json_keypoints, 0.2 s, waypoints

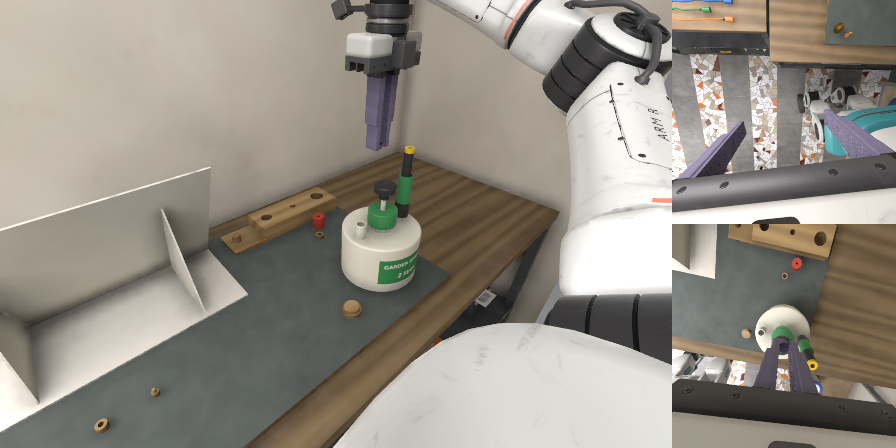R 416 -553 293, 0 1 -100, -12 -99 -1, 15. L 230 340 371, 0 0 -100, 0 -100 0, 128. Base. Head -51 35. Camera 125 -69 504, 51 -64 -57, -78 -62 0
{"right": {"points": [415.1, -554.3, 413.1, 417.7, -535.6, 293.3, 413.6, -570.3, 292.9]}, "left": {"points": [229.9, 340.3, 491.2, 230.2, 266.2, 371.2, 229.9, 414.2, 371.1]}, "base": [0.0, 0.0, 0.000], "head": [-0.899, 0.611]}

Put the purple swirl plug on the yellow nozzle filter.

{"right": {"points": [397.4, -592.9, 425.9, 399.8, -582.8, 306.0, 395.5, -602.4, 305.9]}, "left": {"points": [229.9, 340.0, 491.4, 230.1, 265.9, 371.4, 229.9, 413.9, 371.3]}}
